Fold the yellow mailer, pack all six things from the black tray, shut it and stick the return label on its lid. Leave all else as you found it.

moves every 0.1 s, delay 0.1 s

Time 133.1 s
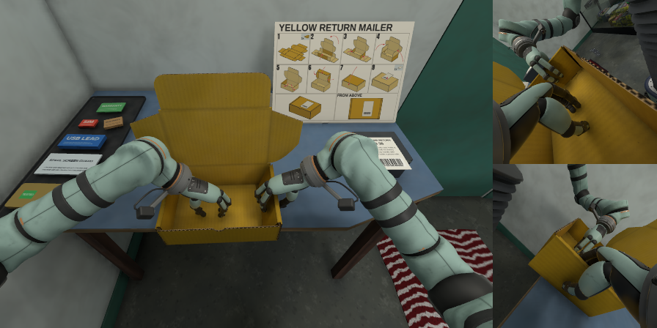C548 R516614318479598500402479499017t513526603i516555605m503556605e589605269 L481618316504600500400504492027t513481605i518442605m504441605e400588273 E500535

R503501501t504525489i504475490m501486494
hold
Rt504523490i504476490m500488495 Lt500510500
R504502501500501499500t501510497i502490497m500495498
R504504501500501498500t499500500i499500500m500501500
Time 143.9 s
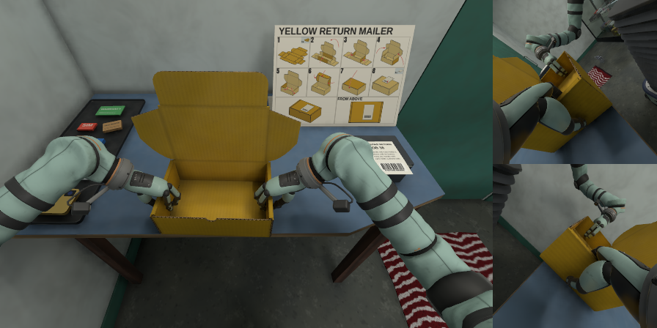C548 R516616319485599501401485502005t513537602i518554604m504555604e588605271 L456615318516599501401516494005t512474604i518458605m503456604e387586261 E500535

hold
L499496491501501500500i496510495m500503499 B501500500
B501500500
B503500500
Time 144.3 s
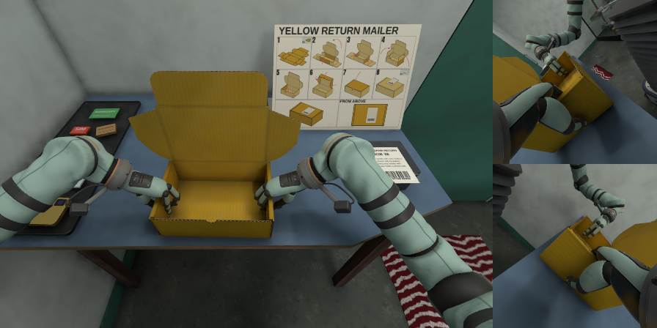C548 R516615318485599501401485502005t513537602i518554604m504555604e588605270 L456614317516599501401516495005t513474604i520458606m503456604e386586260 E500535

Lt502482494i497513494 B504500500
R501500502 B505499500
L500497498 B506499501
B507500501
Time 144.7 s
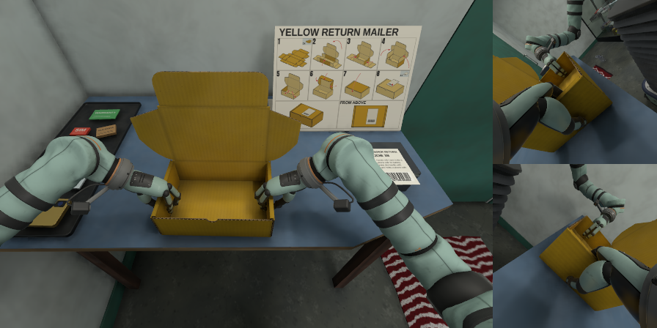C548 R516616318485599500401485502005t513537602i518554604m504555604e588604269 L456615317516599501401516495005t513473604i520457606m503455605e386586259 E500535

B507499500
Rm500494498 B508499500
B509499500
B509499500
